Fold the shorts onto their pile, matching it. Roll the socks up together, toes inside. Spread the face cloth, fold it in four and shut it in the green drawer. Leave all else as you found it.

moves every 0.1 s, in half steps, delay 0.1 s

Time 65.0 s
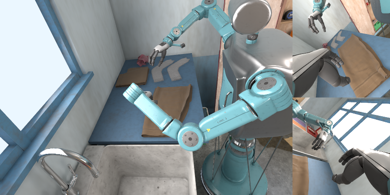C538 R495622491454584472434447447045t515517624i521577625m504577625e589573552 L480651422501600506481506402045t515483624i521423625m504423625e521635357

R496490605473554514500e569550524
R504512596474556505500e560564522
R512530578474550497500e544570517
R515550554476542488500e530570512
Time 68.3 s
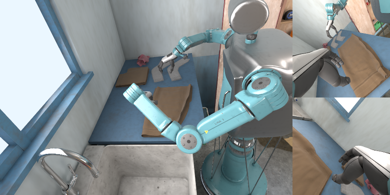C538 R511654516482598502402482509045t515517624i521577625m504577625e600621559 L480651422501600506481506402045t515483624i521423625m504423625e519637355

L504500469500494500500 B501499485
L505500466500494500500 B502499483
L504500464500492500500 B502500482
L503500463499492498500 B502500482
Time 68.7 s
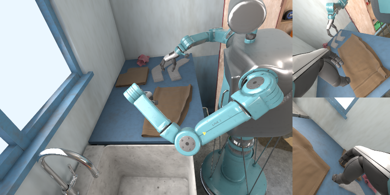C538 R515654521482598502403482514045t515517624i521577625m504577625e606621559 L480651422501600506481506402045t515483624i521423625m504423625e517638354

L506500461499492498500 B501499481
L505500461500492500500 B501499480
L506500458500492500500 B502499479
L504500456500490500500 B502499478
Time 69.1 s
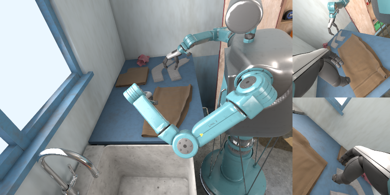C538 R520654527483598503404482520045t515517624i521577625m504577625e614621560 L480651422501600506481506402045t515483624i521423625m504423625e515640353

L505500455500490500500 B502499478
L506500454500490500500 B502499478
L506500452500492500500 B502499477
R500500500 L505500451500490500500 B502499476
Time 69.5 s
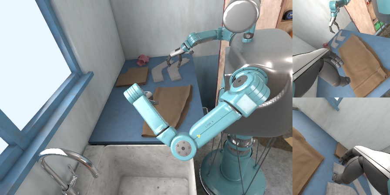C538 R527654534483598505405482526045t515517624i521577625m504577625e622621560 L480651421501600506482506402045t515483624i521423625m504423625e513641351

L506500453499490498500 B502499476
L505500453499490498500 B503499476
L506500452500490500500 B503499476
L506502451500490500500 B502499476
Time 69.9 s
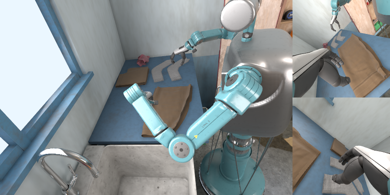C538 R534654540483598506407482533045t515517624i521577625m504577625e632621559 L480651421501600506482506402045t515483624i521423625m504423625e511641350

L506502452500490500500 B502499476
L507500451500490500500 B502500476
L505500452499490498500 B502500477
L504500452499490498500 B502499477
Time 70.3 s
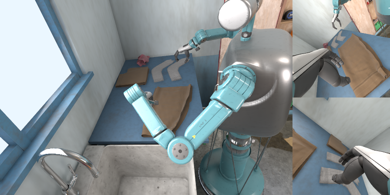C538 R543654547484598507410482540045t515517624i521577625m504577625e641621558 L480651421501600506482506402045t515483624i521423625m504423625e509641347

L507500454500490500500 B502499477
L507500455500492500500e527498460 B502499477
L505500456500492500500 B502499478
L506500458500492500500 B502499479
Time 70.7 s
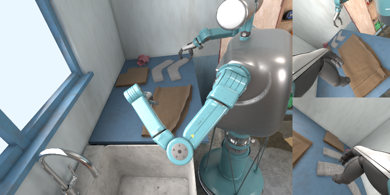C538 R551654552484598508413482546045t515517624i521577625m504577625e650621556 L480651421501600506482506402045t515483624i521423625m504423625e508639346

L506500459500492500500 B502499480
L504500461499492499500 B502499480
L503500463497492500500 B502499481
L504500465499492501500 B501500482
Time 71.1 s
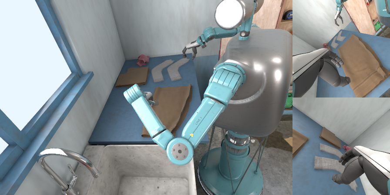C538 R558654556485598509416482552045t515517624i521577625m504577625e657621554 L480651421501600506482506402045t515483624i521423625m504423625e508639345

L505500466500492500500 B501500483
L505500466500494500500 B501499484
L503500470500494500500 B502499486
L503500473499494499500 B502499487
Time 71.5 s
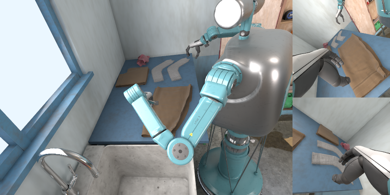C538 R565654559485598510419482556045t515517624i521577625m504577625e664621551 L480651421500600506482506402045t515483624i521423625m504423625e509640346

L503502476498496499500 B501500487
L503502479500496500500 B501500488
L504500480500496500500 B501500490
L501500483500496500500 B501499492
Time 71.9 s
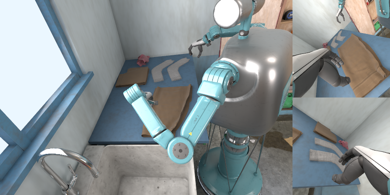C538 R570654561486598511422482560045t515517624i521577625m504577625e668621550 L480651421501600506482506402045t515483624i521423625m504423625e509642348

L501500486 B500499493
L502500488500498500500 B500500494
L502500491 B500500496
L499500494500498500500 B500500497
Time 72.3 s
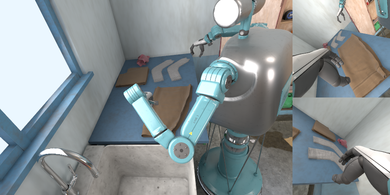C538 R573654562486598511423482561045t515517624i521577625m504577625e671621548 L480651421501600506482506402045t515483624i521423625m504423625e510644350

hold
hold
hold
L498500499
